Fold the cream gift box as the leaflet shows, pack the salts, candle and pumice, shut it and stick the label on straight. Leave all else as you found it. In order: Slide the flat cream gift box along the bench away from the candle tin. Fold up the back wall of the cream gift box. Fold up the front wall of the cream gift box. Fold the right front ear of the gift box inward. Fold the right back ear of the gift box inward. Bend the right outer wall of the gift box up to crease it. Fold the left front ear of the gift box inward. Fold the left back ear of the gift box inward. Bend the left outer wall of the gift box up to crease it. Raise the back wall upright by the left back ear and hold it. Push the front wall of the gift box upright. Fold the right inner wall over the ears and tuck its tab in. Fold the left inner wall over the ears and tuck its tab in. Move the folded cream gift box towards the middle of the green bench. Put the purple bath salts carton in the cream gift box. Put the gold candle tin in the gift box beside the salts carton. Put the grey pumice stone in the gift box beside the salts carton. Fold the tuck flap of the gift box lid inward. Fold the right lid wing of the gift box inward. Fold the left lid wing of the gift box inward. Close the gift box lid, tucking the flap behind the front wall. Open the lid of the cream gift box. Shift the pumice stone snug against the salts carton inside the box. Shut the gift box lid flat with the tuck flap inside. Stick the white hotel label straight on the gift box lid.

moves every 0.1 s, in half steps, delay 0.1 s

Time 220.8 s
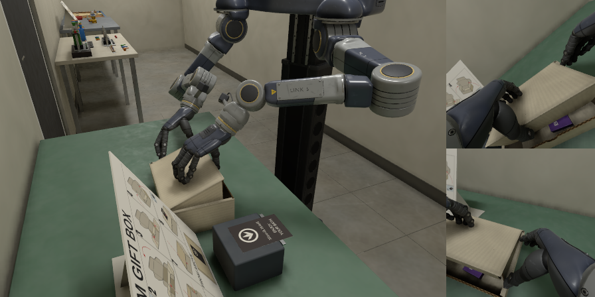C528 R466618457517588455405502469088t519496626i522599626m504598626r487602622l472601604e458601558 L482613421486599495593515534078t514502624i521409626m504408625r488413622l473415610e588557412

L517510506508502477500t501504501i500492500m500493501r500488500l499488496
L517506506510502472500t501507500i500489500m500491501r500485500l499487495e474450490
L517508506510500474500i500491499m500492500l499487494
L516514507506500481500t501506498i500493498m500490500r500492499
L515518507t500504499i500497499m500492500
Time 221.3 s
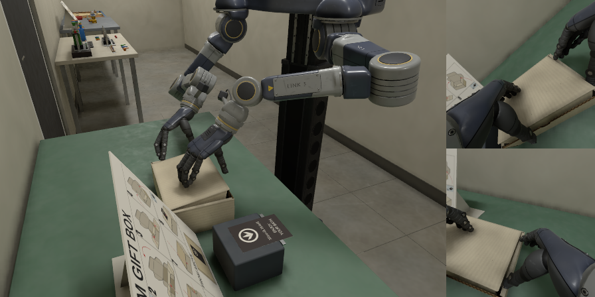C528 R465618457516588455405502469088t519495625i522599626m504598626r487602622l472601604e458601558 L487615423503600501594497534096t515510624i521395625m504395625r487396622l473402606e585550410

L509516504502500495500m501494500r500497500l499494497
L504514502l499494497
L500512500m501498500
L500514500m501499500
hold
